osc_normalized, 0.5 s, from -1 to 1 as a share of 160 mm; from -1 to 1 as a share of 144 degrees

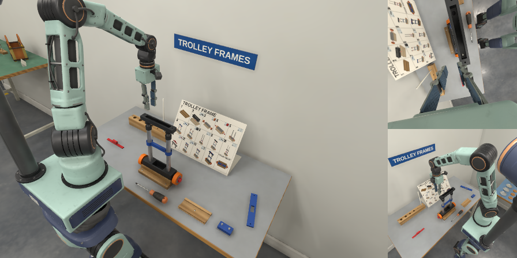R 452 81 393, 0 -1 -100, -100 0 0, 32. Base. Camera -261 -598 974, 69 41 -60, 55 -83 6

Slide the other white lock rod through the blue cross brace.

[0.716, 0.330, -0.152, 0.003, 0.002, 0.000, 0.54, 0.000, 0.000, 0.000]
